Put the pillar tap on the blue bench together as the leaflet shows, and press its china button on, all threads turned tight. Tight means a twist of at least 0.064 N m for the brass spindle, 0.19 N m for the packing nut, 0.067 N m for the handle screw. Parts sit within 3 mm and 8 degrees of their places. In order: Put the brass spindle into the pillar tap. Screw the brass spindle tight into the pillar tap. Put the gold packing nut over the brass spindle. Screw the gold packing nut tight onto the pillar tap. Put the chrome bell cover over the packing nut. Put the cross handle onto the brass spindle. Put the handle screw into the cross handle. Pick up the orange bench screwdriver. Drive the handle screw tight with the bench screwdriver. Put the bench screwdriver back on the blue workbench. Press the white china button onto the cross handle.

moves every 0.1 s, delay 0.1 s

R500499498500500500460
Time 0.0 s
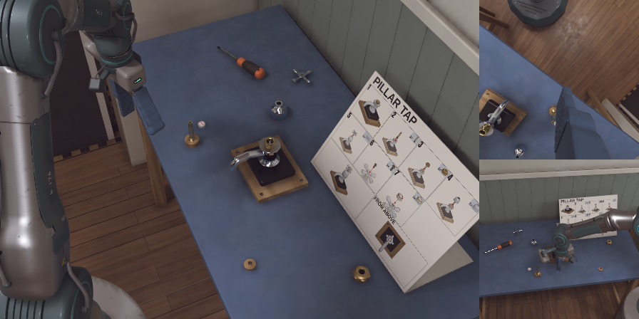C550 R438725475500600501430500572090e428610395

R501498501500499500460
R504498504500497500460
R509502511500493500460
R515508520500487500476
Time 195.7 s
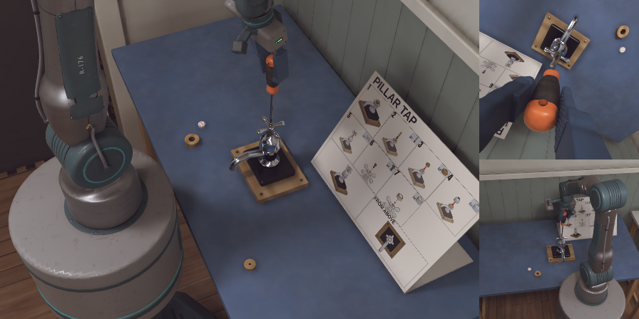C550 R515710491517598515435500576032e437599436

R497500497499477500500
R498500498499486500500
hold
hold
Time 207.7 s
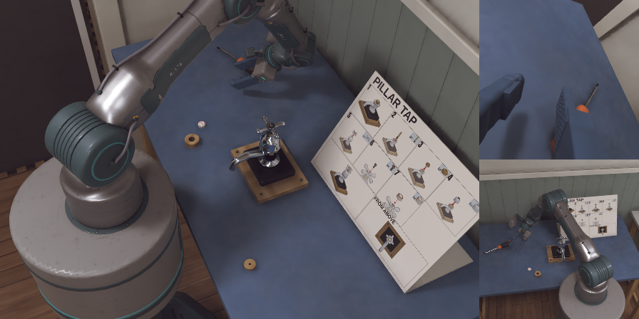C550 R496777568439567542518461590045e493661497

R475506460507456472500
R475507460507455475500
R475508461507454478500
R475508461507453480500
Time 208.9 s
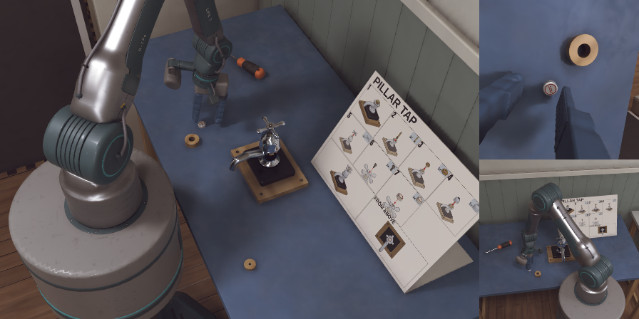C550 R470787530481598499402481496045e465636499

R499499498500500500477
R499501498
R499503499
R499504499
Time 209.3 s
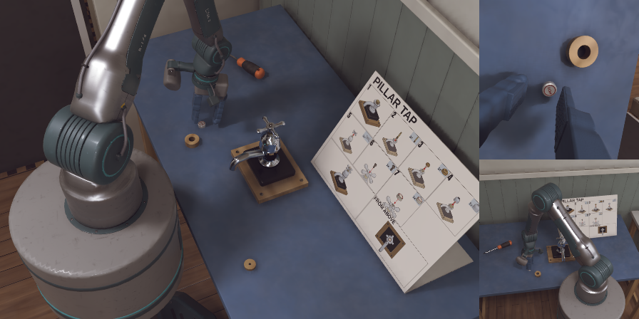C550 R470788529481598499402481495031e465636499

R498504499
R498504499
R499504499
R500504499
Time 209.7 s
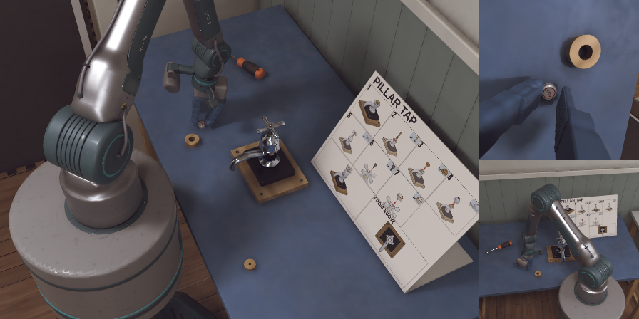C550 R469790530481598499402481495022e466638501

R500505499
R499505498
R499504499
R499504499
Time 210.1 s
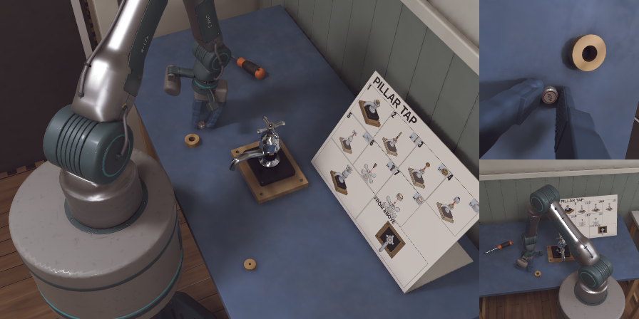C550 R469793529481598499402481495022e466640502

R500504499
R500499499
hold
hold
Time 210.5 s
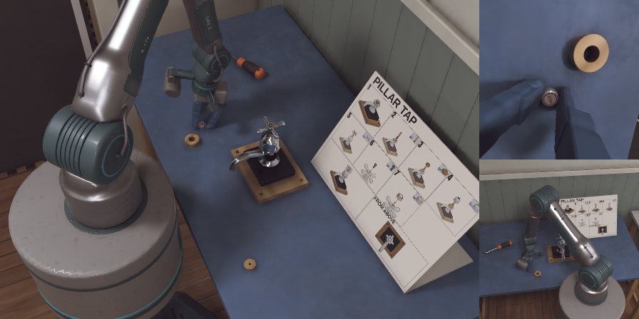C550 R469794530481598499402481495022e467641502

hold
hold
hold
R499499498500500500488
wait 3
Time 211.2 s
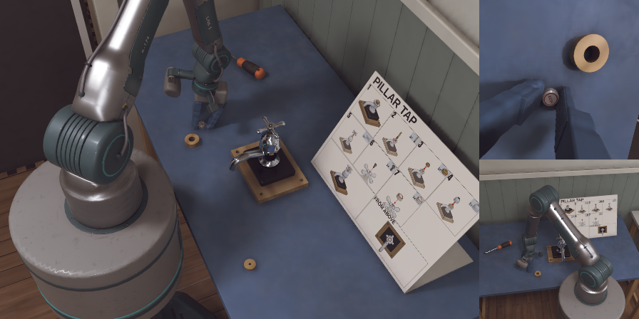C550 R469794530481598499402481495020e467641502

hold
R499496499
R500493499
R500485499
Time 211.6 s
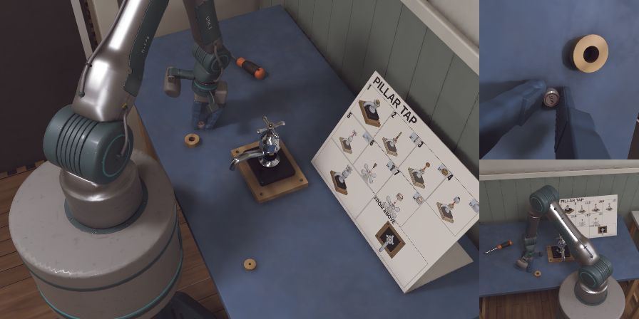C550 R469794529481598499402481495019e466641502

R501476497500501500500
R506467493500502501500
R512460488
R519456482501502502500
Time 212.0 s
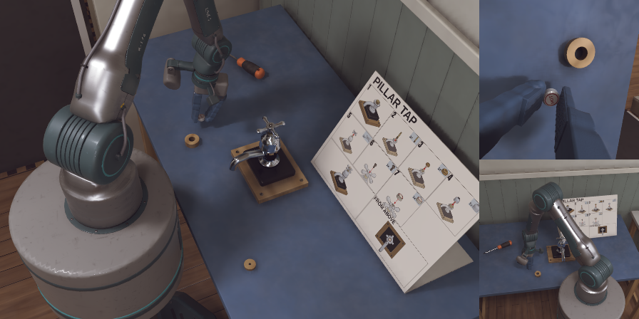C550 R470784528481598500402481497019e465633496

R525454476501503502500
R531456473501503502500
R534460470500502501500
R535463468499503501500
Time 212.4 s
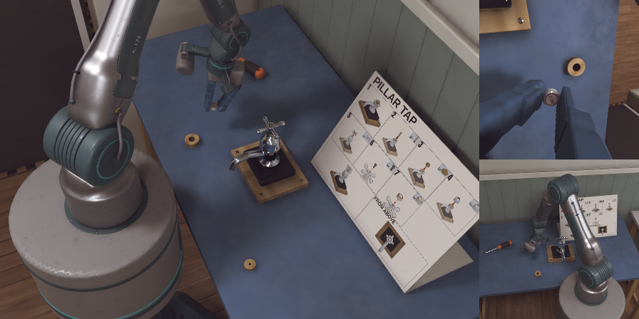C550 R481765519478598503402478500019e466620479

R537466466499503501500
R539469464499503500500
R540472463498503500500
R539478464498503500500
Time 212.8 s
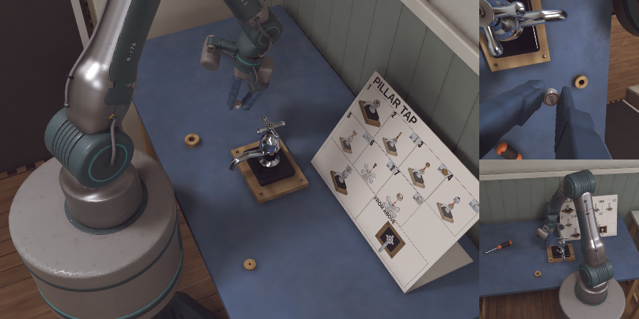C550 R497750505477597504403477504019e467613464

R538486467498502499500
R529497474498501499500
R518507483
R509511491499501500500
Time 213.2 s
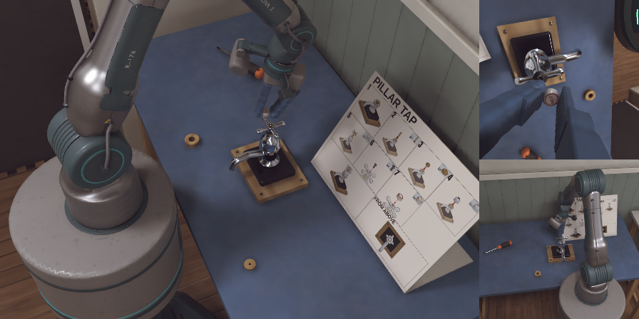C550 R512744491477597503403477508019e471612455

R503509497
R500505499
R499501500500500499500
hold
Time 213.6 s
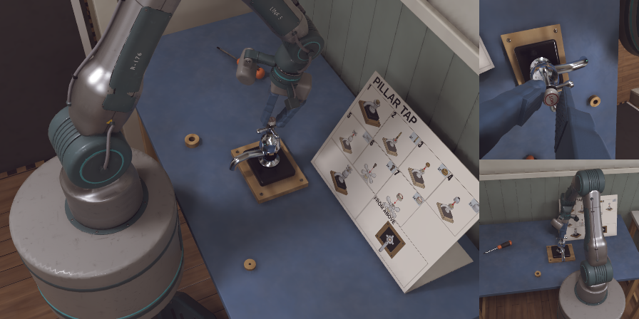C550 R515748488477597503403477509019e475614456

hold
R499499499
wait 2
R499500500
hold
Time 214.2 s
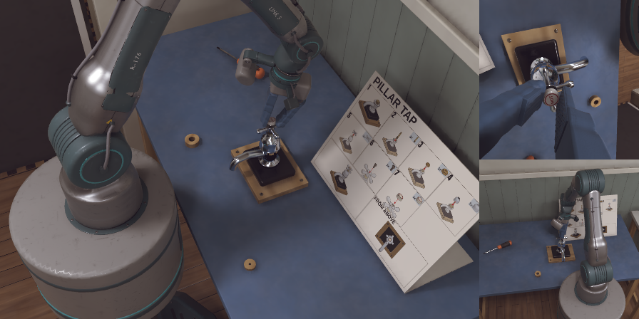C550 R515748488477597503403477509019e475614456

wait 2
R499499499
R498501499
R498503500
R498504500
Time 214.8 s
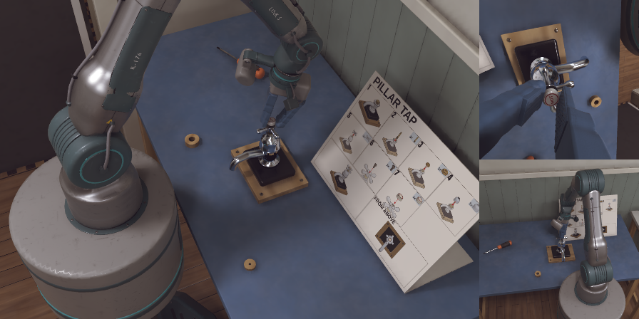C550 R514749489477597503403477509019e475614456

R499505499
R499505499
R499504499
R499498499
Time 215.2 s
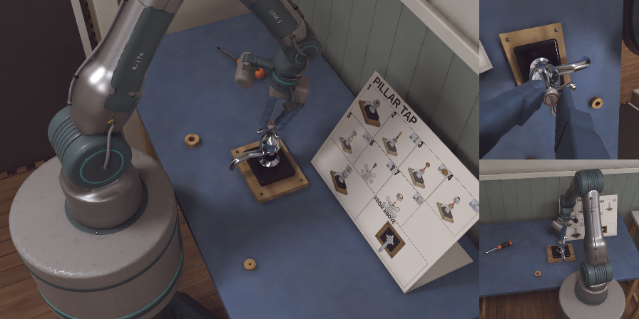C550 R514751489477597503403477509019e476615457

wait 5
R499499499
hold
R499500499
R499501499
hold
hold
R499500499
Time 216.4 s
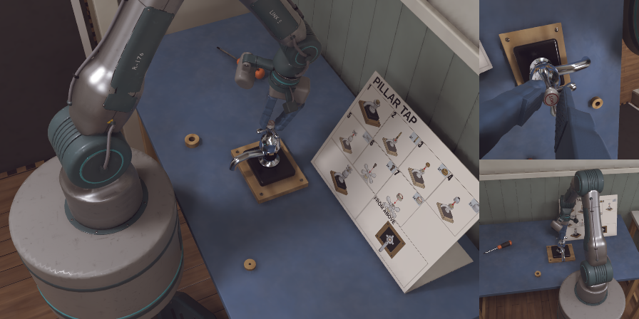C550 R514751489477597503403477509019e477615457

R499499499
R499498499
R499497499
hold
hold
R499499499
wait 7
R499499499500500500510
R499498499500500500505
hold
hold
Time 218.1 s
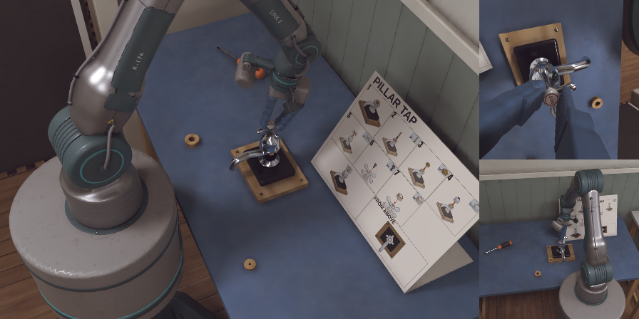C550 R514751489477597503403477509020e476615457

hold
R500496500
R499491500
R498484499500499499500
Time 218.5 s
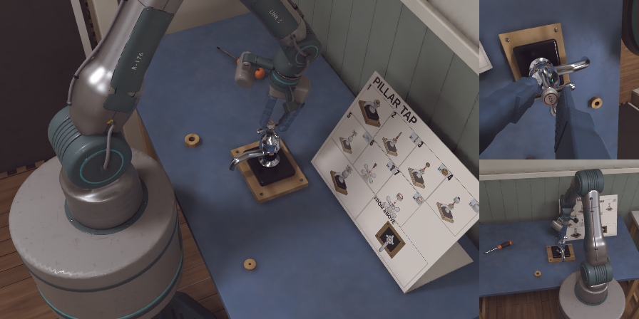C550 R514751489477597503403477509029e476615457

R497477499500498498500
R495470497500497495500
R492466494499496492500
R485463491499495489500
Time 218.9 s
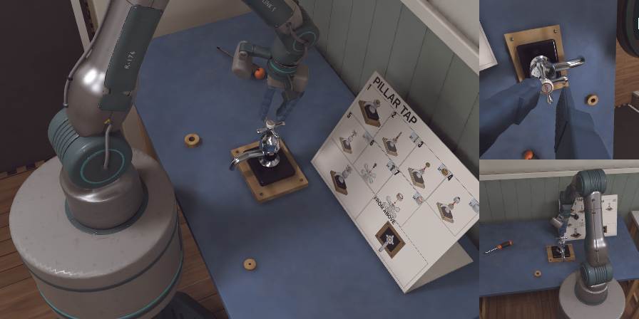C550 R513741488481598502402481507024e468610453

R481465489499494488500
R481474489500495491500
R484485491500497494500
R490495494
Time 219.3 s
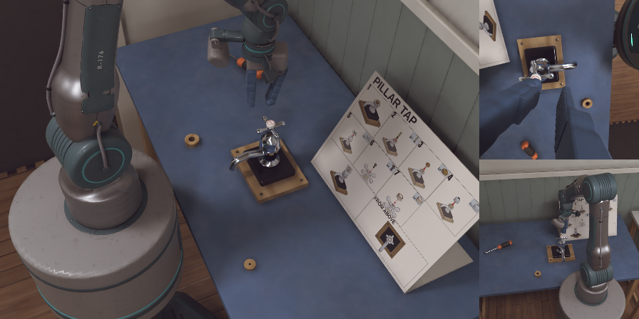C550 R506728484497600500400497499024e449602444

R494500496500499499500
hold
hold
R499498499500500500540
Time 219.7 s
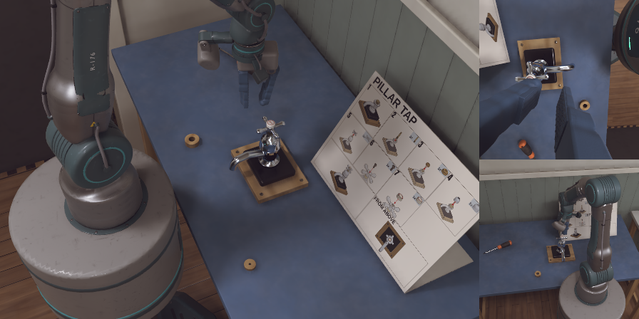C550 R503727483500600500400500498024e445600441

R499496500500500500540
R499493500500500500540
R499490499500500500540
R499489499500500500540
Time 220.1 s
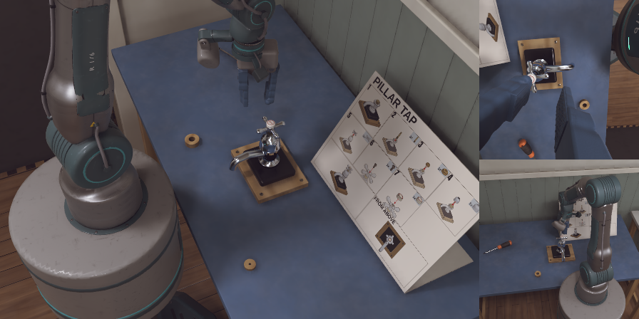C550 R503725483500600500400500498048e444600441

R499490499500500500523
R499493499
hold
hold
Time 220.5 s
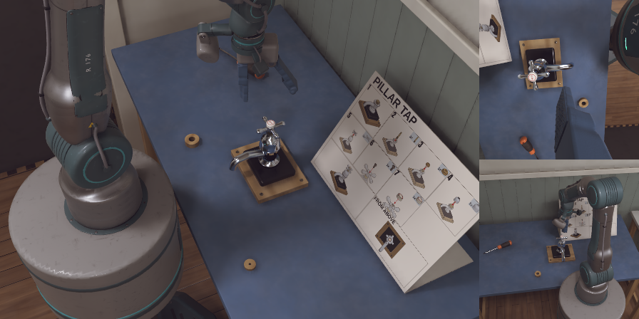C550 R503722483500600500400500498090e442600439

hold
hold
hold
hold
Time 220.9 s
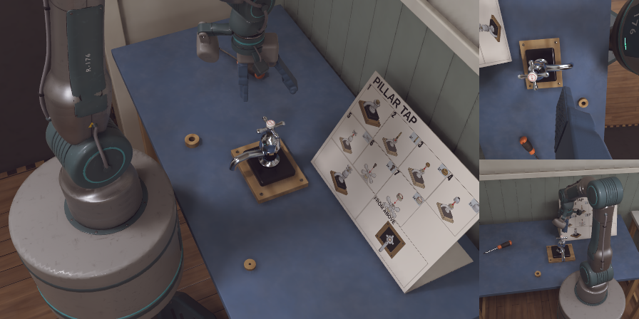C550 R503722483500600500400500498090e442600439

hold
hold
hold
hold
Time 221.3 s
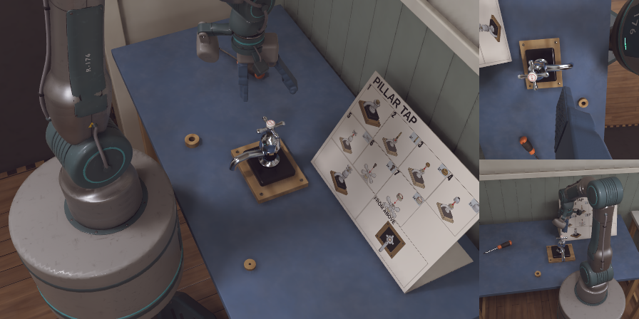C550 R503722483500600500400500498090e442600439

done
